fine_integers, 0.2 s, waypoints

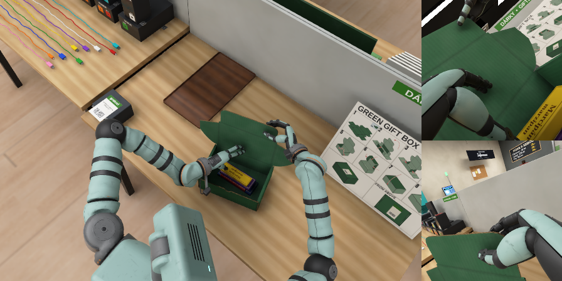R 638 18 289, -8 92 -37, 98 14 14, 14, tips 13 30 104, 17 62 105, 4 51 105. L 580 100 107, 62 -29 -72, -66 31 -69, 81, tips 13 9 104, 18 -88 105, 4 -89 105. Base. Camera -36 -206 1356, 44 29 -85, 54 -84 -1
63846,1799,28913,-13052,-16637,-10422,1362,1322,3016,10428,1742,6208,10512,360,5070,10526,58006,9952,10659,-13943,21914,-8752,8060,1284,892,10377,1801,-8762,10476,361,-8913,10543,0,0,0

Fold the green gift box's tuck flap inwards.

63705,1741,28861,-11950,-18109,-12602,910,1284,3532,10430,1738,6215,10510,363,5115,10516,58018,9969,10066,-13949,21855,-8832,8060,1366,2560,9586,1802,-8926,10461,315,-8983,10530,-26,9,4
